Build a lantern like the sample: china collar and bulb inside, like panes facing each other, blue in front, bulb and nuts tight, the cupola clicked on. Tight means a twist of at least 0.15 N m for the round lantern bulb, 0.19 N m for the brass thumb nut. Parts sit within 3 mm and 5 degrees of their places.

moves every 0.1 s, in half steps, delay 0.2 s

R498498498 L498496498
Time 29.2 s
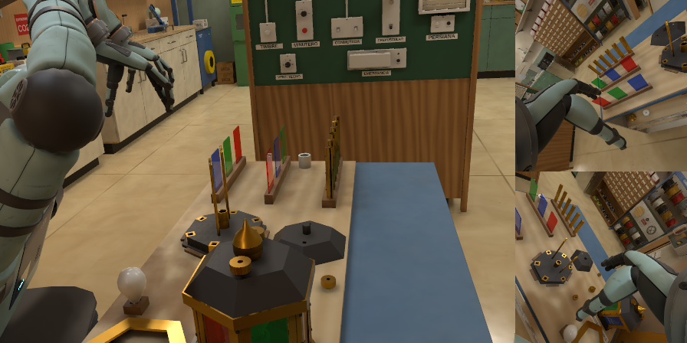C520 R448543452500600500599500515081t513490603i518589604m503590605e445526382 L430551548500600500401500485081t513510603i518411604m503410605e366561574

hold
R498498498
Re506500499 L499498496e490492500
R498498498e508496499 Le482486499
Re511494498 L496496497e480482500
R498500498e511496498 Le478480500
Re509494497 Le474476497
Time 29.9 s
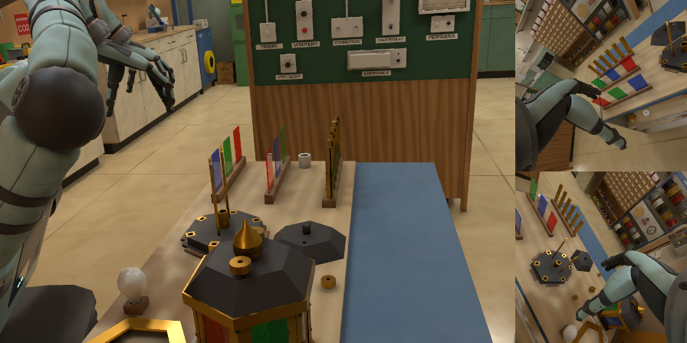C520 R448543452500600500599500515081t513490603i518589604m503590605e445525382 L430551548500600500401500485081t513510603i518411604m503410605e364560574

Re509492497 Le474474497
Re509490495 L500498498e472470499
Re511488496 Le470466499
Re509488495 Le470462499
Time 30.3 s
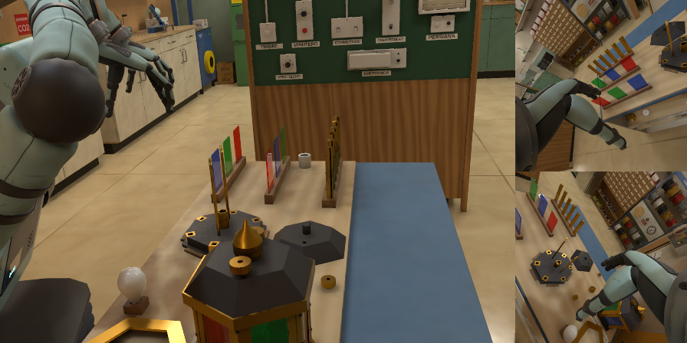C520 R448543452500600500599500515081t513490603i518589604m503590605e446523381 L430551548500600500401500485081t513510603i518411604m503410605e358555574

Re507488495 Le470460497
Re507488495 Le472458497
R501500496e505486495 Le472456497
Re503486494 Le472452497
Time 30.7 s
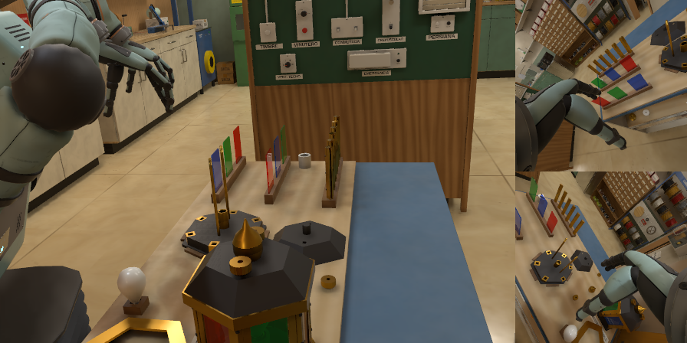C520 R448543452500600500599500515081t513490603i518589604m503590605e448519380 L430551549500600500401500485081t513510603i518411604m503410605e351547574

R498500498e503486496 Le476454498
Re501484496 Le478452498
Re501486494 Le480450497
Re499486496 Le482452497
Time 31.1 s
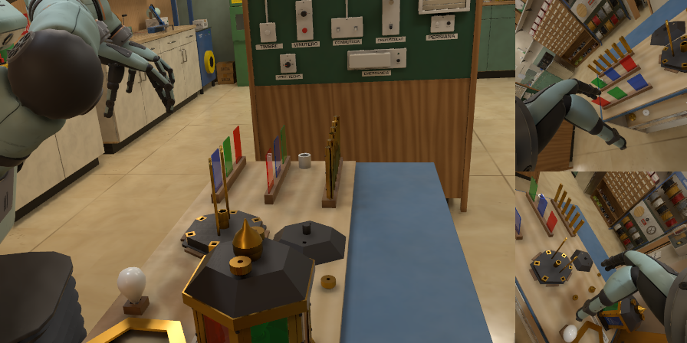C520 R448543452500600500599500515081t513490603i518589604m503590605e448515379 L430551548500600500401500485081t513510603i518411604m503410605e345537573

Re499486496 Le486454498
Re497486495 Le488454498
Re497486495 L496496497e490454498
Re497486495 Le490452498
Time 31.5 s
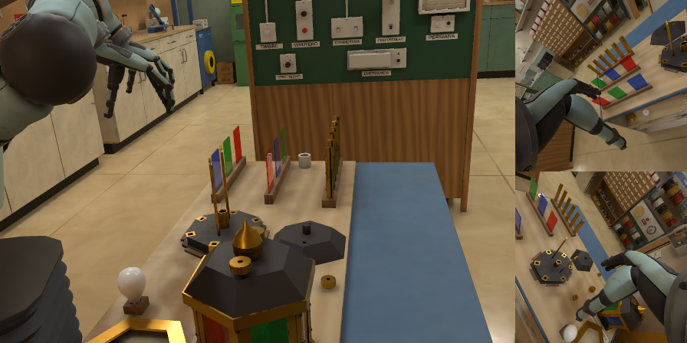C520 R448543452500600500599500515081t513490603i518589604m503590605e448512378 L430551548500600500401500485081t513510603i518411604m503410605e340527572

R496496497e495484495 Le492450497
Re496488497 Le496456497
Re496490497 L498496498e498460500
Re495486495 Le498454500
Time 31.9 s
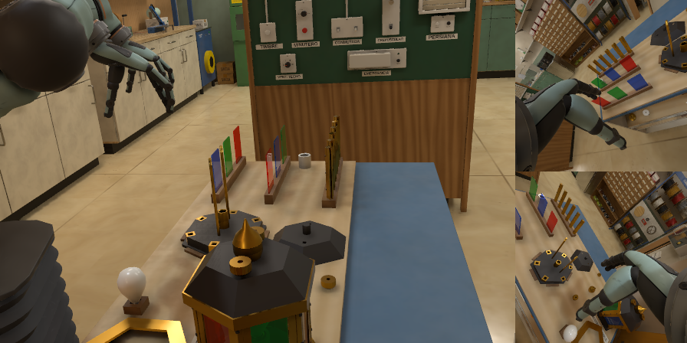C520 R448543452500600500599500515081t513490603i518589604m503590605e446508377 L430551548500600500401500485081t513510603i518411604m503410605e338516572

Re495484495 Le500450498
Re494486497 Le502454498
Re494488497 Le504456499
R498496498e494488497 Le504460499
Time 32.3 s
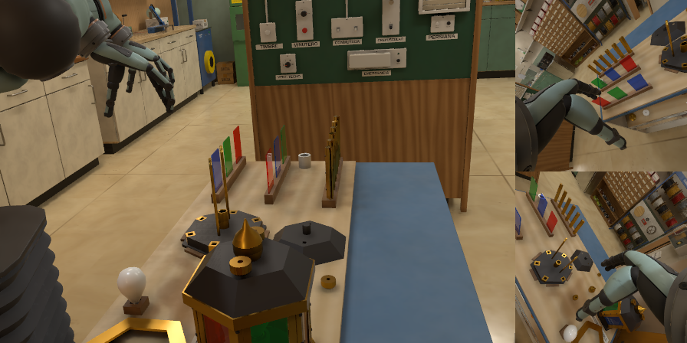C520 R448543452500600500599500515081t513490603i518589604m503590605e445505376 L430551548500600500401500485081t513510603i518411604m503410605e337506572

Re496492497 L498496498e504468499
Re496494497 Le504476499
Re496492497 L498494498e504478501
Le504480499
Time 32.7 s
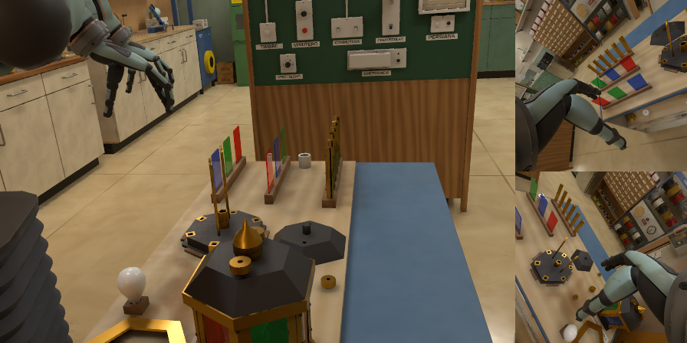C520 R448543452500600500599500515081t513490603i518589604m503590605e444502376 L430551548500600500401500485081t513510603i518411604m503410605e338498571

R496494497
Re498498500 Le502492500
L498492498
hold
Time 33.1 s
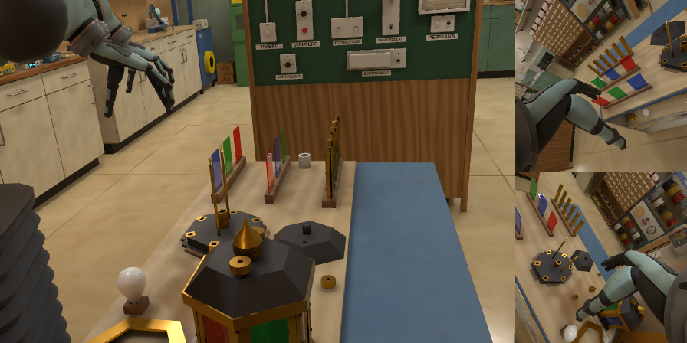C520 R448543452500600500599500515081t513490603i518589604m503590605e444501376 L430551548500600500401500485081t513510603i518411604m503410605e338494571

hold
hold
hold
hold
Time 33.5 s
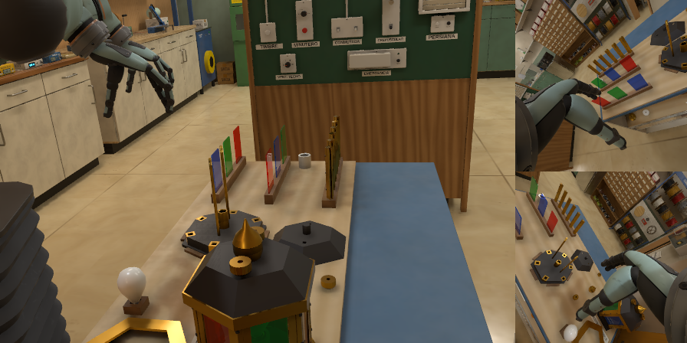C520 R448543452500600500599500515081t513490603i518589604m503590605e444500375 L430551548500600500401500485081t513510603i518411604m503410605e338493571

B503506492
B508517477
B513529460
B518539447
B522545438
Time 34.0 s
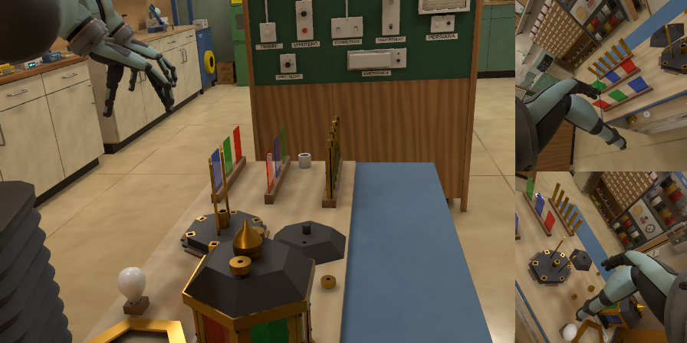C520 R449542450500600500599500512081t513490603i518589604m503590605e443500376 L433550547500600501401500488081t513510603i518411604m503410605e344493575

R503498508 B524548434
B523546436
B520541443
B516533455
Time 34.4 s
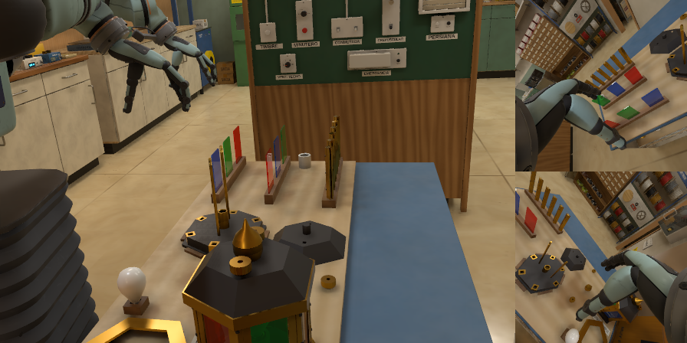C520 R457543454500600500600500494081t513490603i518589604m503590605e436500380 L459551552500600500400500506081t513510603i518411604m503410605e375493593

B511522470
B504509487
hold
hold
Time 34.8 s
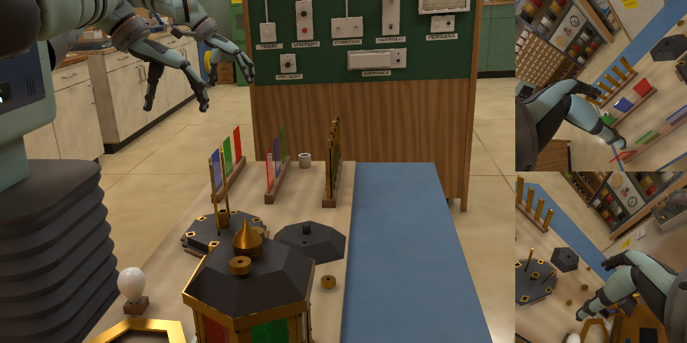C520 R464543454499600500598501481081t513490603i518589604m503590605e432500382 L479551551500600500402500520081t513510603i518411604m503410605e401493603

hold
L503502504
hold
hold
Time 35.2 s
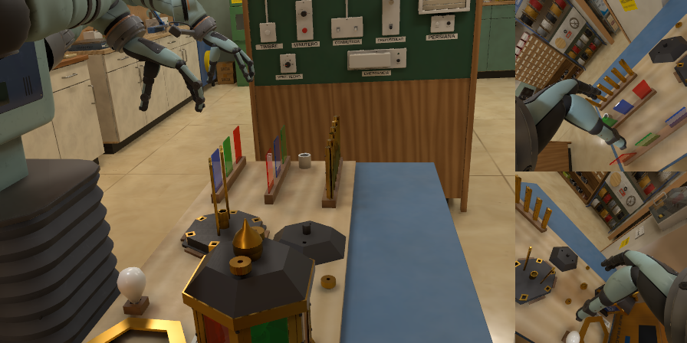C520 R462542452500600500598500480081t513490603i518589604m503590605e432500383 L478550549500600500402500520081t513510603i518411604m503410605e401493603

hold
hold
B500501500
R498498498 B498508500
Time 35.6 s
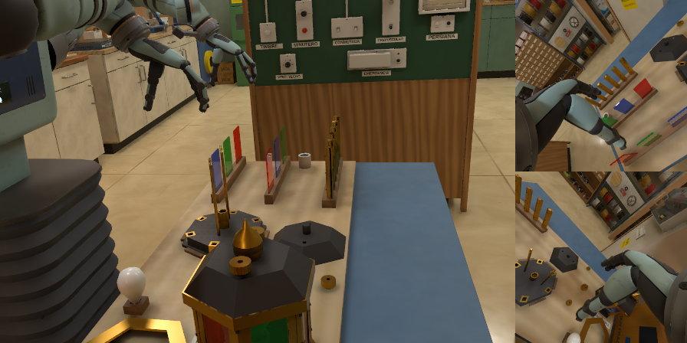C520 R463543454499600500598500480081t513490603i518589604m503590605e432500383 L479551551500600500402500520081t513510603i518411604m503410605e401493603

B494520501
B490534501
L497502517 B486545501
B484552501
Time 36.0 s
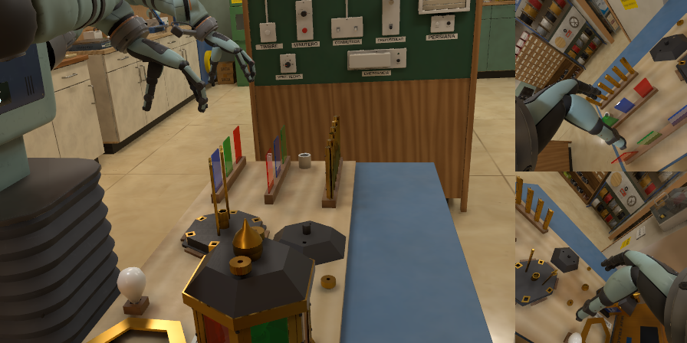C520 R463543455500600501598501480081t513490603i518589604m503590605e432500388 L479550552500600501402500520081t513510603i518411604m503410605e401493608

B484555501
B485553501
B486546501
B489536501
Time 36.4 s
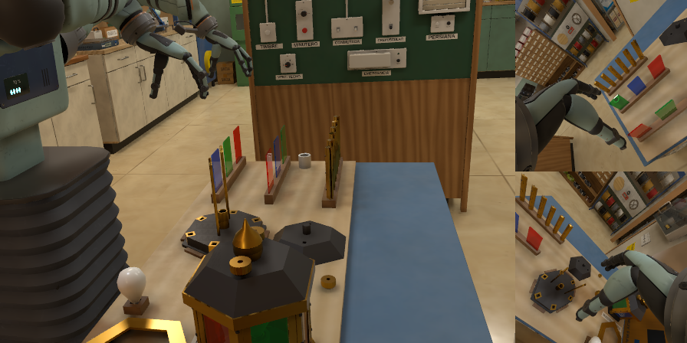C520 R460542481500600500598500481081t513490603i518589604m503590605e430500410 L476551578500600500402500520081t513510603i518411604m503410605e398493630

B493523501
hold
hold
hold
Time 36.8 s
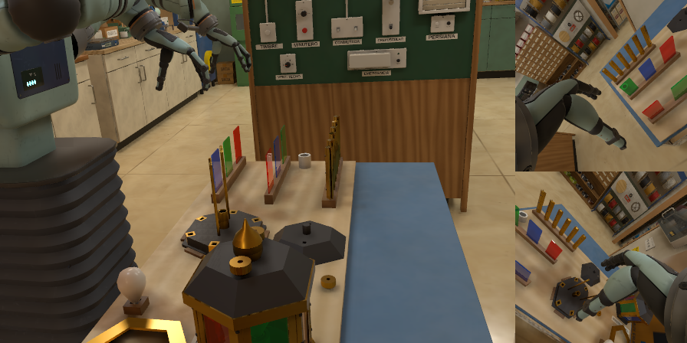C520 R459543498500600499598500481081t513490603i518589604m503590605e428501426 L475551595500600499402500519081t513510603i518411604m503410605e397493647

hold
hold
hold
hold
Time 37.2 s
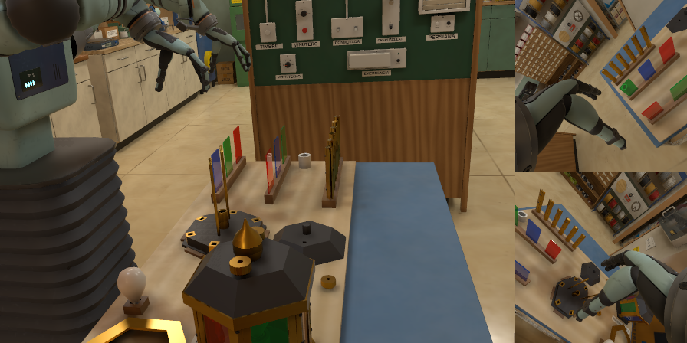C520 R459543496500600500598501481081t513490603i518589604m503590605e428500427 L475551593500600500402500520081t513510603i518411604m503410605e397493647

hold
hold
R497500470e486488476
R497502446500498500500e469482451
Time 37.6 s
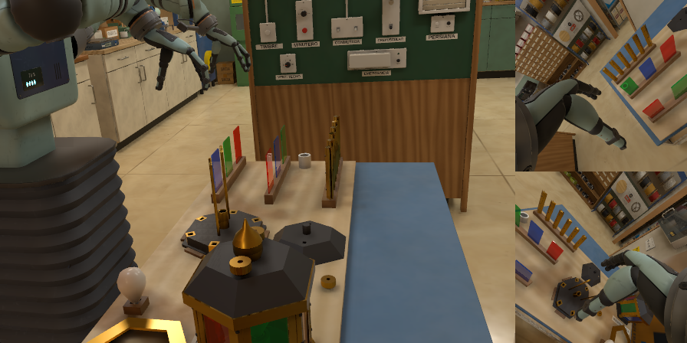C520 R459543498500600500598500481081t513490603i518589604m503590605e429500427 L474551595500600500402500519081t513510603i518411604m503410605e396493647

R498502421500496500500e451488427 Le500500500
R497504403500494500500
R495504391500494500500
R497508389500496500500
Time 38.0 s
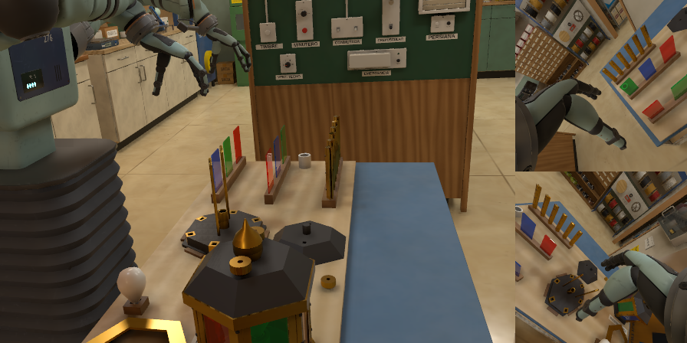C520 R459544487500600500598500483081t513490603i518589604m503590605e422498417 L475551595500600500402500519081t513510603i518411604m503410605e396494647

R497506389500496500500
R497506391500496500500 L498498500
R498506393500496500500
R498506393500494500500
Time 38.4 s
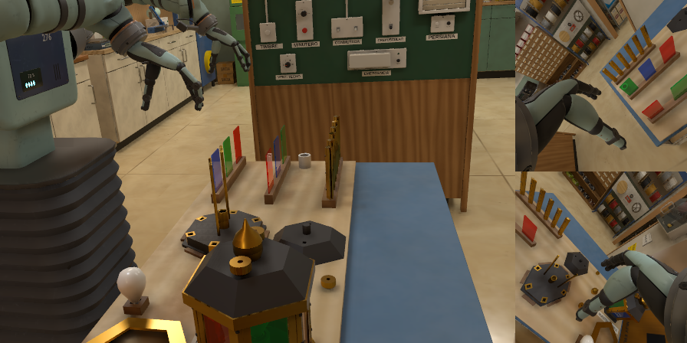C520 R459545463500600500599500487081t513490603i518589604m503590605e403501398 L474551594500600500402500519081t513510603i518411604m503410605e396493647

R497506391500494500500
R499504391498496498500
R499506391498496500500
R498506393500496500500
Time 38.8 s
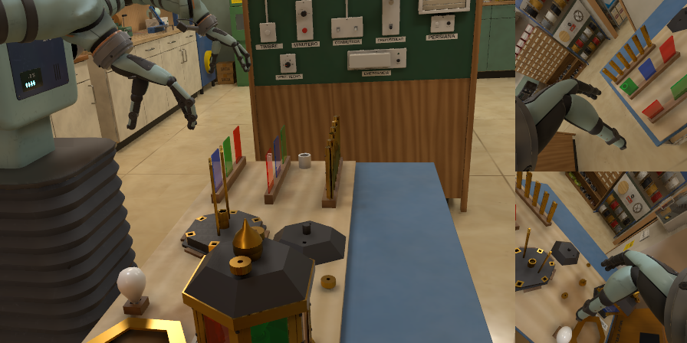C520 R459547440500600501600500491081t513490603i518589604m503590605e382501389 L474551595500600500402500519081t513510603i518411604m503410605e396493647

R498506395500496500500
R497504403500496500500
R497502423500496498500
R497502448
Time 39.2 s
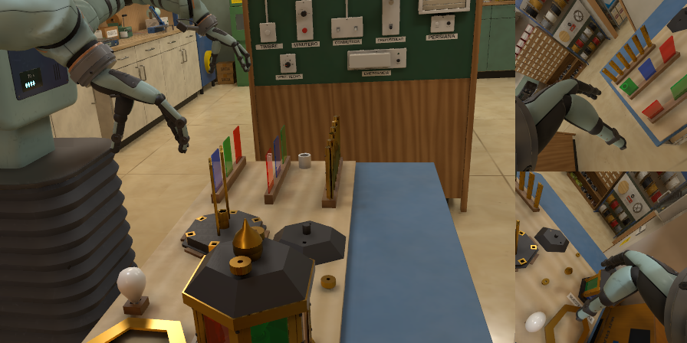C520 R459549416499600501600501495081t513490603i518589604m503590605e368499386 L474551594500600500402500519081t513510603i518411604m503410605e396493647

R500500474
hold
hold
hold
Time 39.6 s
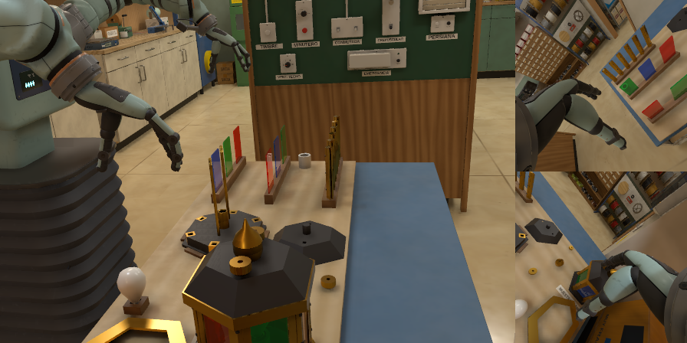C520 R459550404500600501600500497081t513490603i518589604m503590605e364498386 L474551594500600500402500519081t513510603i518411604m503410605e396493647

hold
R496496501
R494494503
hold
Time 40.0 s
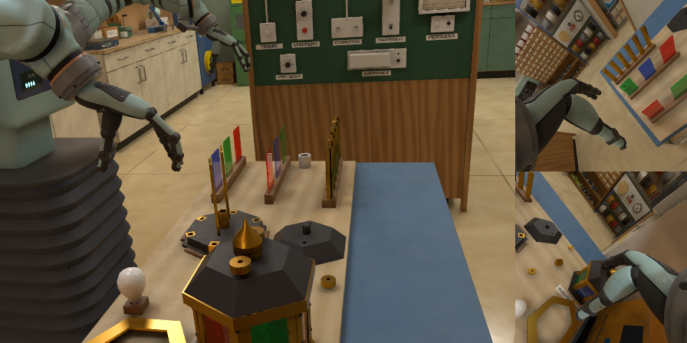C520 R459550404500600500600500496081t513490603i518589604m503590605e364498386 L474551594500600500402500519081t513510603i518411604m503410605e396493647

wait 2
L498496502
L502490510502498498500
L508482525503496495500
L515474540503492491500
